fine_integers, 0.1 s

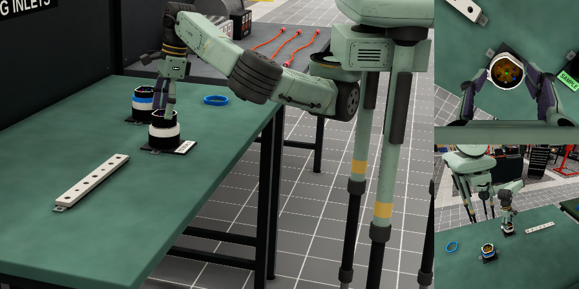R 662 -36 955, 16 5 -99, 31 -95 1, 76. Base. Camera 546 1578 1460, -1 -94 -35, -100 1 2
66192,-3644,95504,-30697,-4908,-2631,7571,0,0,0

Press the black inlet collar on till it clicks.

66313,-3638,96183,-30988,-4957,-855,7568,-1,-1,0
